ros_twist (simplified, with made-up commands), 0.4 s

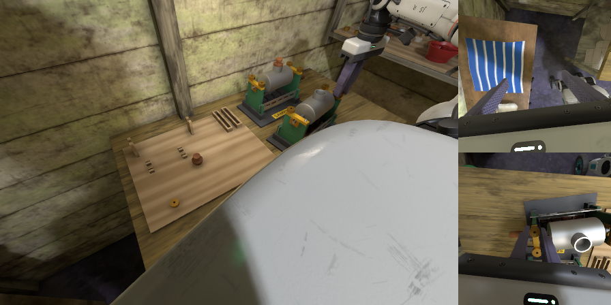R 249 -739 163, 0 0 -100, 34 94 0, 24. L 466 398 295, 0 0 -100, 0 -100 0, 128. Base. Head -46 50. Camera 123 -56 527, 45 -46 -77, -72 -70 0

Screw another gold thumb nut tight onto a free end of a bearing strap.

right_twist: {linear: {x: 0.001, y: 0.000, z: 0.000}, angular: {x: 0.00, y: 0.01, z: -0.03}}
right_gripper: {position: 0.034}
left_twist: {linear: {x: 0.000, y: 0.000, z: 0.000}, angular: {x: 0.00, y: 0.00, z: 0.00}}
left_gripper: {position: 0.128}
cmd_vel: {linear: {x: 0.000, y: 0.000}, angular: {z: 0.000}}
head: {pan: 0.00, tilt: 0.00}
